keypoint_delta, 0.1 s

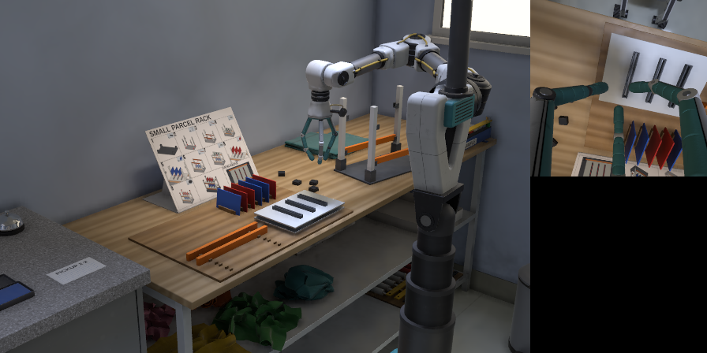R 179 757 2158, 1 100 0, -85 1 -52, 34, tips 0 -23 200, 20 12 200, -20 12 200. Base. Camera 945, 0 36 93, 100 0 0

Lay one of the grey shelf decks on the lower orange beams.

R464546462490501505507500497t500500500i500499499m500500500 B500500500
